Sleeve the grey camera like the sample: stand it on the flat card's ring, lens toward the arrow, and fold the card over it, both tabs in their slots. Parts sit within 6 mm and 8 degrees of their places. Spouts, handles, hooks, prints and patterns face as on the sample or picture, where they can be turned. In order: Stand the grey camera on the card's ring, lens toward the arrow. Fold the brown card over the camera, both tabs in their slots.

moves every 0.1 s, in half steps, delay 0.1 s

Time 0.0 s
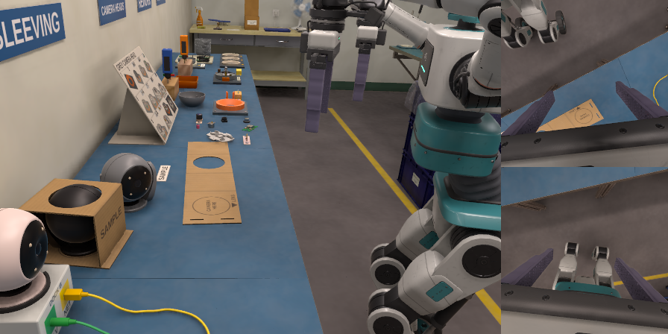C524 R576565528500600500528500596128e590508601 L536562453500600500472500404128e592501404

hold
R500494500 L500494500
R500482500e500482500 L500482500e500482500
R500466500e500464500 L500464500e500464500
R500454500e500454500 L500452500e500454500
R500448500e501454498 L500448500e501452502
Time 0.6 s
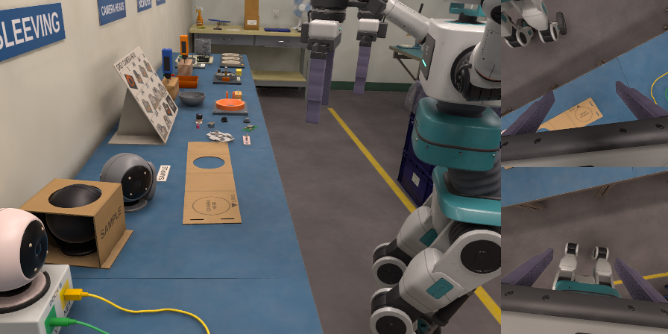C524 R576560528500600500528500596128e591504601 L536556453500600500472500404128e593497404

R500450500e501456498 L500452500e501454502
R500458500e500458500 L500458500e500460500
R500464500e500460500 L500464500e499462498
R500474500e498464501 L500474500e499466498
hold
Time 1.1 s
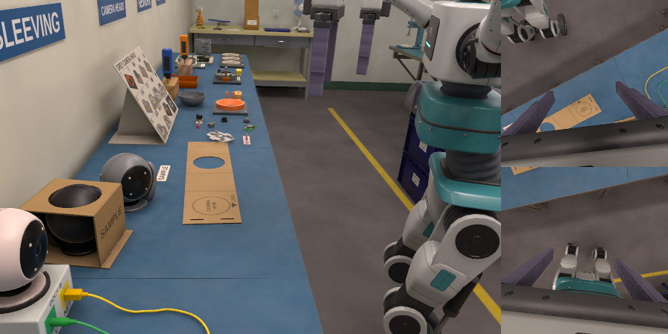C524 R576548528500600500528500596128e591492600 L536544453500600500472500404128e593485404

hold
R500500500
hold
hold
B501500501
B510500508
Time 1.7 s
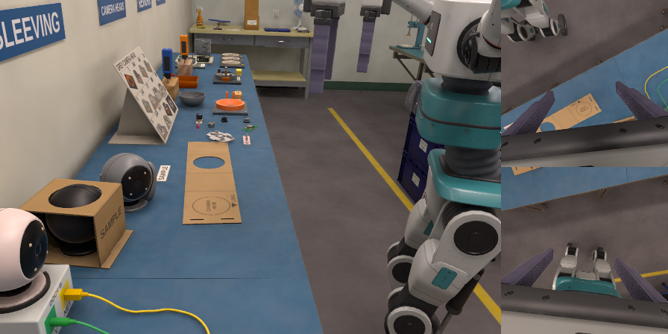C524 R576547528500600500528500596128e591489601 L536544453500600500472500404128e592483404

B524500521
B539501534
B550502543
L497502497 B556503547
R499500497 B556503548
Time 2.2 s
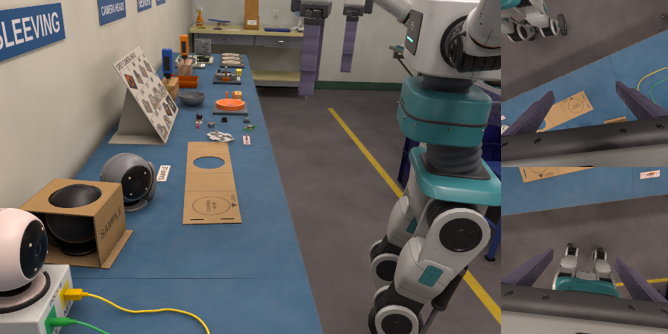C524 R561547524500600500520500598128e568489598 L528544447500600500480500402128e589483403

B551502545
B542501537
L504498502 B529501525
B513500512
R504498502 L504498502
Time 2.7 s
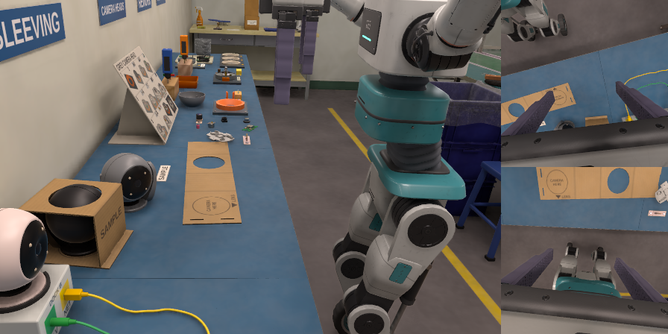C524 R535547516500600500505500600128e532489590 L515544434500600500495500400128e582483400

R505498503
hold
hold
hold
hold
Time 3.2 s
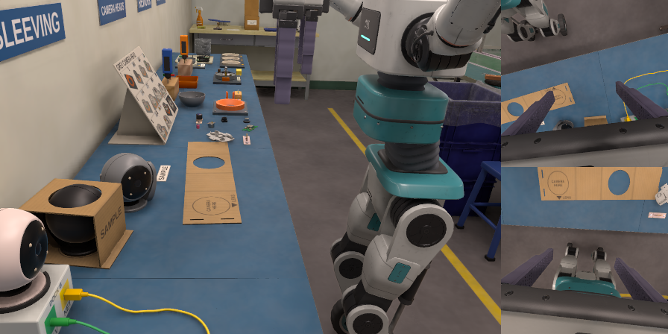C524 R535547516500600500504500600128e532489590 L515544434500600500496500400128e582483400

R498504503499500502500 L497506498503506504500
R492512510496502503500 L489516496506512510500
R486524517494504503500 L478530495509522521500
R482532524491504504460 L469540494511534529500
R478538527489506503460 L463546496509540533500
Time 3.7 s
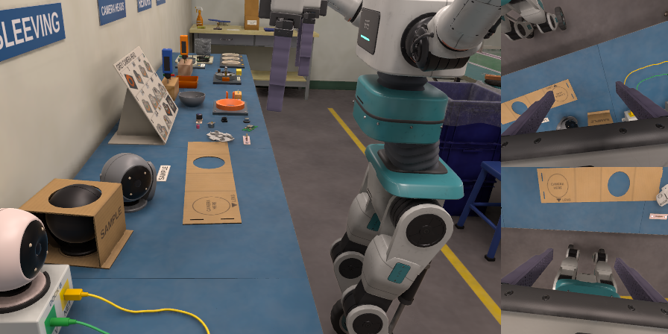C524 R534550518498600497506503600128e531491594 L513547433492600504486503401128e584490396

R473540528489508503460 L460546498506542535500
R472542530489510503500 L456546501502542538500
R473544528492512502460 L455544502497542537500
R473544528492514502460 L453544506494542536500
R471544527493516501460 L452542508489542533500
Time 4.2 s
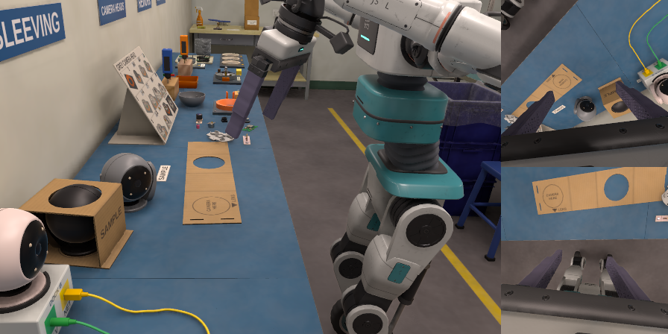C524 R527561525495599488513513598088e531500609 L501560433464592518448496414128e588522387

R471544527494516499460 L452540512485540531500
R471544527494518499460 L455536514484536528500
R472544526494520499480 L460528514486530522500e503502499
R473546524497522498500 L465522513486524517500
R471546523497522496500 L471518511488518514500
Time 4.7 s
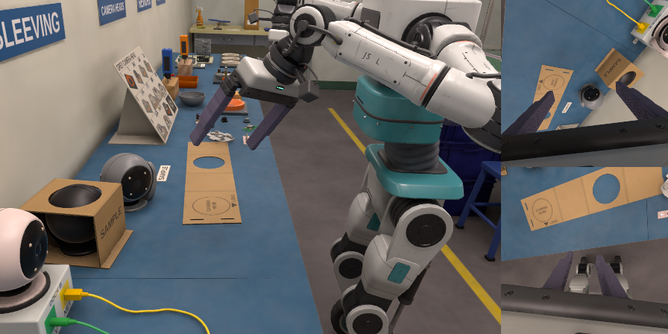C524 R519573533493598482530519594045e533509619 L489570436448582523426470440128e588536388

R469544522497524496500e506518517 L475514511490516510500e492482498
R469544522497524496500 L478512511491516509500e488496500
R472544521500524496500 L478512511491514509500
R471542518500526496500 L476514514488514509500
R470542517500528496500 L472516517486518508500
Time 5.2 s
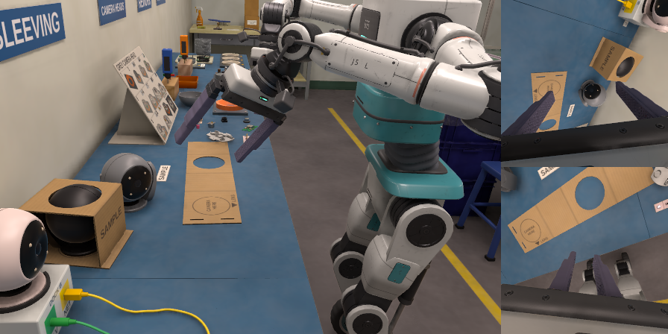C524 R511586539493598482550519584036e534515623 L482574439444579523421457456128e585534388

R471542518501528494500 L466518520483522509500
R472540517501528494500 L460522526479524509500
R473540515503528495500 L451526535474530510500
R473540515503528495500 L442526543469536510500
R474540513503528495500 L438526550465536506500
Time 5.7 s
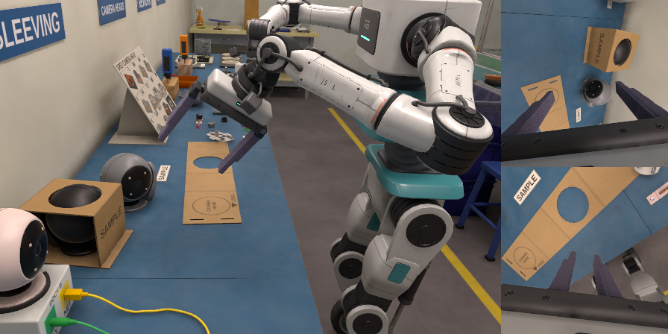C524 R503597543494599485572515568036e534521623 L472580446442578522419444483128e573549395

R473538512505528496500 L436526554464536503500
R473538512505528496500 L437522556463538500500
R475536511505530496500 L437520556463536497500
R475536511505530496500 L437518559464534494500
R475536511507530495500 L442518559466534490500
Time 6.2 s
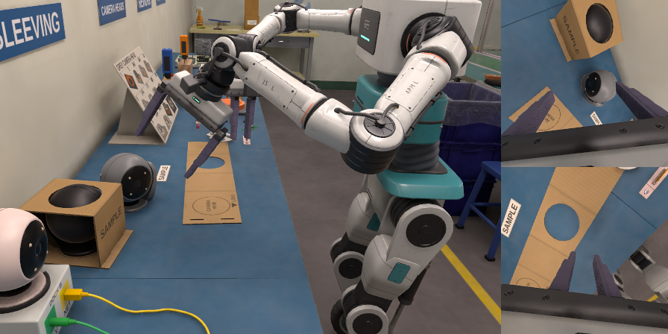C524 R496608547496599491588508547036e531526619 L455586461448584514422446532128e549556412

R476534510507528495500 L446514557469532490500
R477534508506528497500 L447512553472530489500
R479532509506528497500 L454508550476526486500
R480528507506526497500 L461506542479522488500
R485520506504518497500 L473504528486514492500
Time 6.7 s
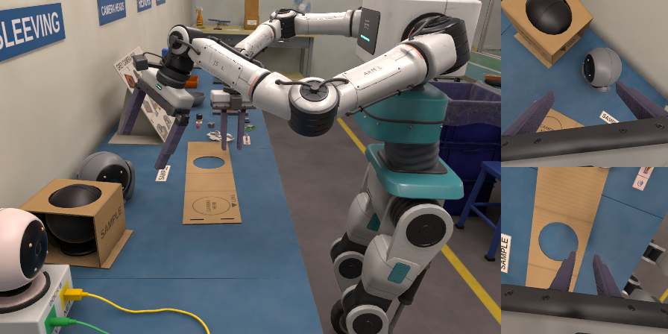C524 R490617549499600498598501521036e529530613 L440590476461592503432469566128e528548436

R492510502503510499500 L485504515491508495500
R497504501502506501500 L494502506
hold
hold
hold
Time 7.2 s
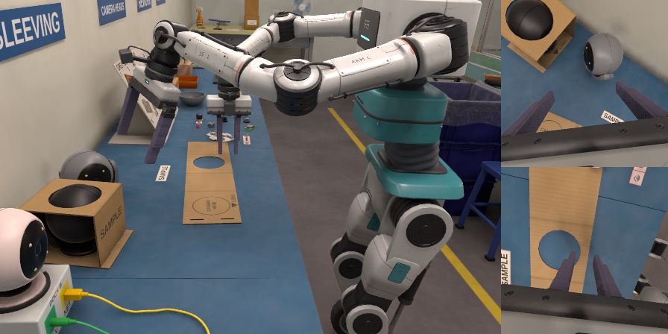C524 R488620550500600500599500511036e528532610 L436590480465594498436478574128e523543445

B504500500
B516500502
R497502501 B532500505
B542500506
B542500506
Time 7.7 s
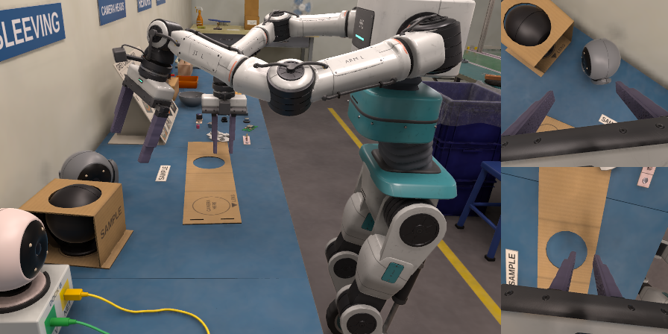C524 R481620550499600500599501512036e521532610 L430590479464593498436477573128e517544445

B531500504
B515500502
hold
hold
hold
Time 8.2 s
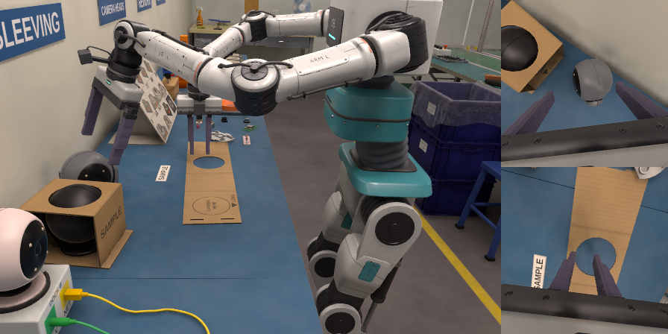C524 R467620549500600500599500513036e506532609 L416591477465594498435477572128e505544444

hold
hold
hold
L495500501501506503500
L486504504504510505500
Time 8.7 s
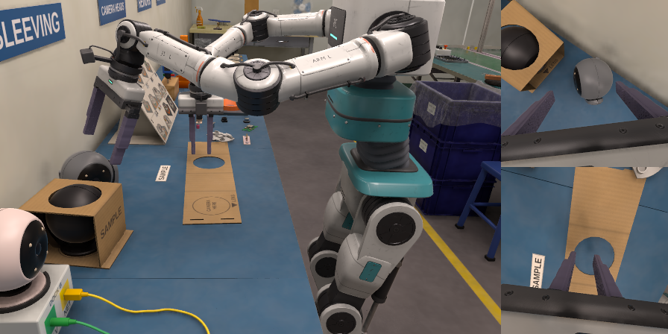C524 R467620548500600500599500513036e507532609 L417591477465594498435477572128e505544444

L478516510508514507500
L471530513509518508500
L468550511507514504500
L467564509
L467572509
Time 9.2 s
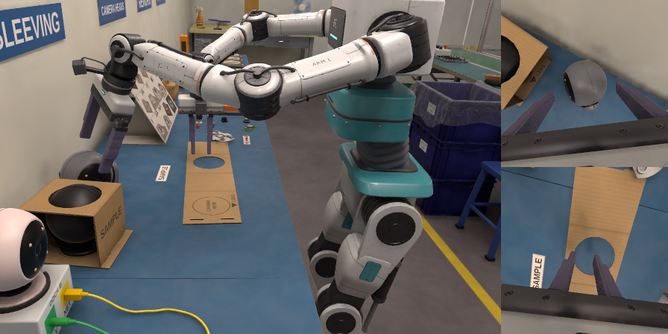C524 R467620548500600500599500513036e506532609 L411597480461592508445470578128e505546445

L468570507501500503500
L475556504
L482542503
L486524504
L493514500
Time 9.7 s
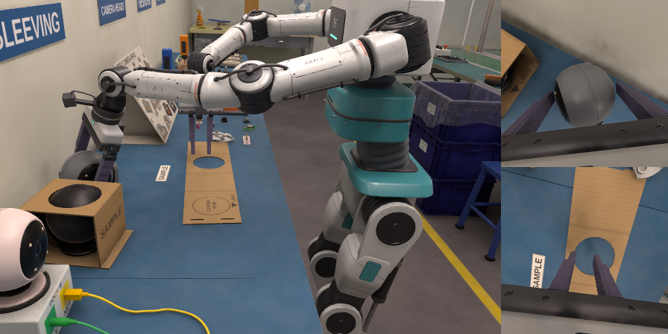C524 R467620548500600500599500513036e506532609 L404614481460591509446469578128e503547458

hold
hold
L500500500500500500479
hold
hold
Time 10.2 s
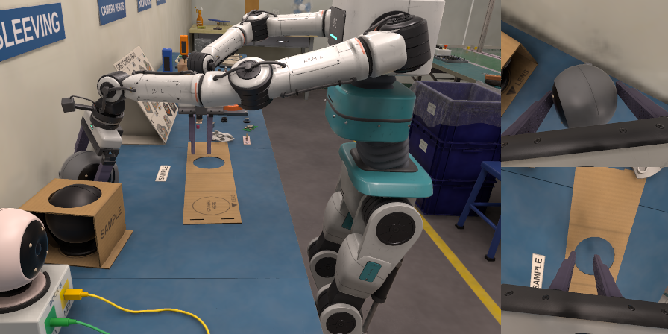C524 R467620549500600500599500513036e506532609 L403615482460591509446469578128e503546461

hold
hold
hold
L500500500498500499494
hold
hold
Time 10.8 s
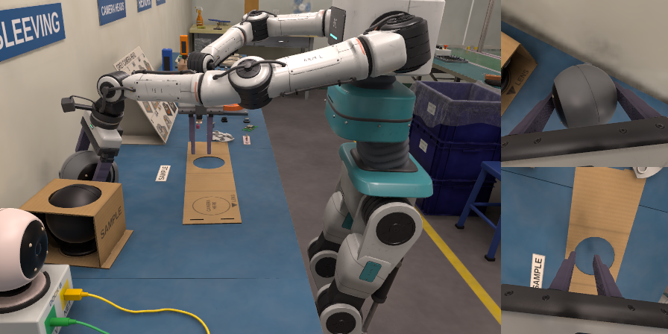C524 R467620549500600500599500513036e506532609 L403615482460591508446469578112e503546462

hold
L500484500
L500468500
L499456502
L502456501
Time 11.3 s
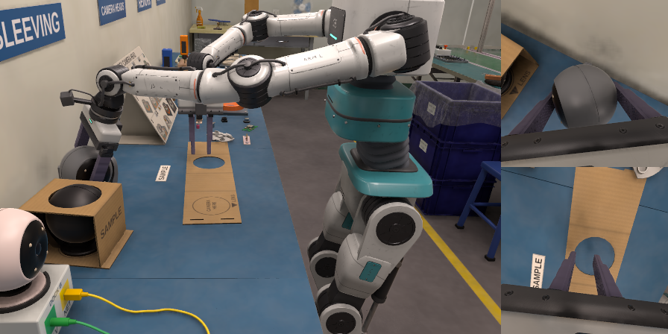C524 R467620549500600500599500513036e506532609 L403611482461592508446470579112e503545461

L500472500
hold
hold
hold
L500496500 B498500500
B490500501
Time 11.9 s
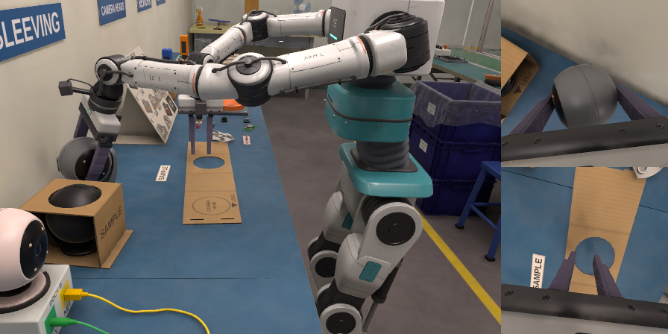C524 R467620549500600500599500513036e506532609 L403607482461592508446470579112e502543459

B476500504
B461500506
B453500507
B454500506
B463500505
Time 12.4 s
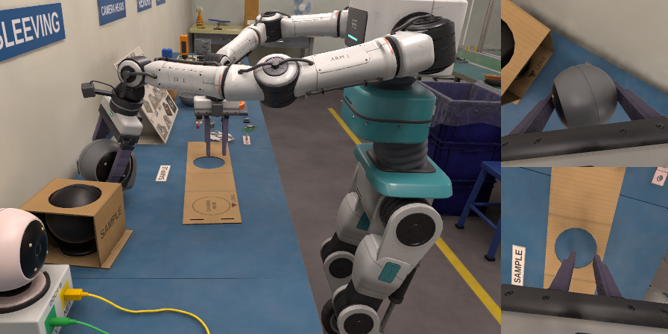C524 R482620546500600500599500514036e520532607 L418606478460592508445470578112e518543457

B479500503
hold
L497504501
hold
hold
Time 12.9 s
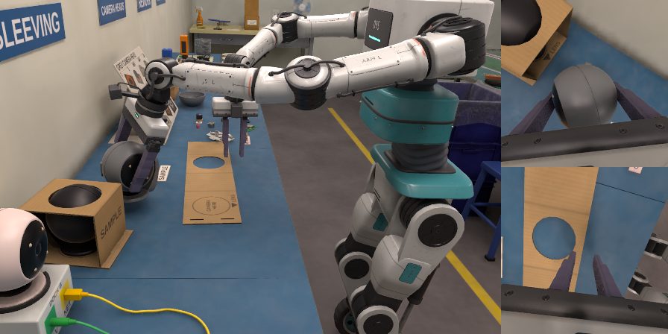C524 R492620545500600500599500515036e530532607 L429607476460592507444470577112e529543456

hold
hold
hold
L499498502502498504500
L499498502507496507500
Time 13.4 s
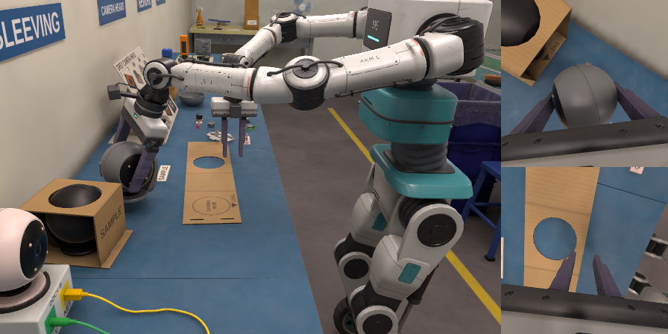C524 R492620545500600500599500515036e529532607 L429607477460592507444470577112e529543456

L500498500507490507500
L501500498506484506500
L506500501502476504500
L514502499502468501500
L524502499500464500500
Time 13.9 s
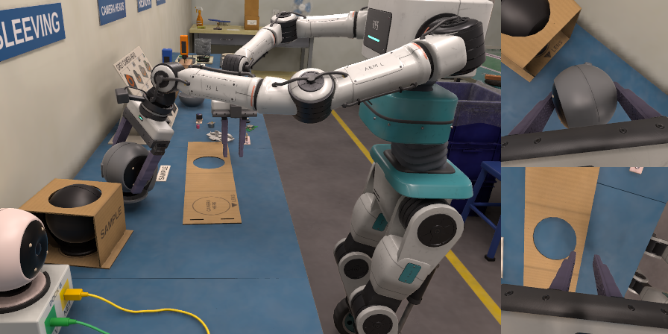C524 R492620545500600500599500515036e529532607 L429607477455589506437463568112e532549450

L537504497499462497500
L549504500501462498500
L562504503500462500500
L574504501500462500500
L585504503501464498500
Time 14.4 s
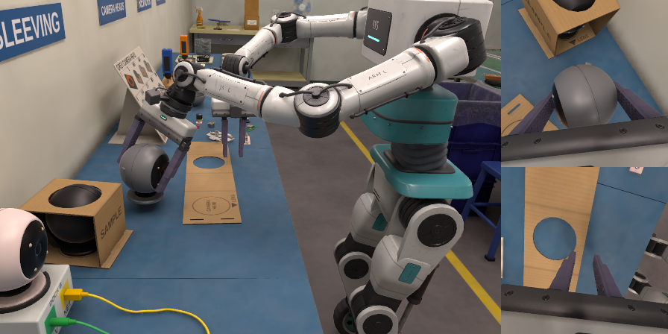C524 R492620545500600500599500515036e529532607 L440608477455589490417463542112e535555446

L595506502499464497500
L601504504499466497500
L605504506499470497500
L601504504501472498500
L578504503501480498500
